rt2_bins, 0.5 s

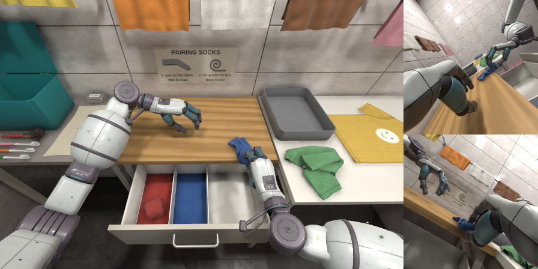R 571 -172 859, 79 6 -62, 61 4 79, 13, tips 22 43 151, 30 77 153, 6 78 154. L 708 47 899, 0 -50 -87, 0 87 -50, 36, tips 21 -30 153, 30 -86 154, 6 -86 154. Base. Head 0 48. Camera 208 0 1409, 67 0 -74, 0 -100 0

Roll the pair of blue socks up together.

0 129 128 129 128 128 128 233 128 123 129 128 130 129 128 127 128 128 128 128 128 128 128 178 128 128 128 128 128 128 128 128 128 128 128 128 128 128
